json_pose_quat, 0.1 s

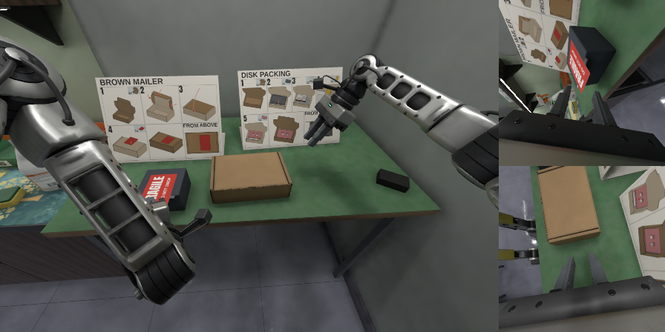R 576 -200 152, -3 47 -88, 100 8 1, 26. L 370 219 98, 75 53 -41, -47 -2 -88, 40. Base. Camera 123 -2 461, 74 -2 -68, -3 -100 0
{"right": {"position": [0.576, -0.200, 0.152], "rotation": [0.176, -0.657, -0.715, -0.166], "gripper": 0.026}, "left": {"position": [0.370, 0.219, 0.098], "rotation": [0.512, -0.689, 0.478, -0.187], "gripper": 0.040}, "base": [0.000, 0.000, 0.000]}

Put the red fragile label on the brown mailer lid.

{"right": {"position": [0.576, -0.201, 0.152]}, "left": {"position": [0.377, 0.222, 0.093]}}
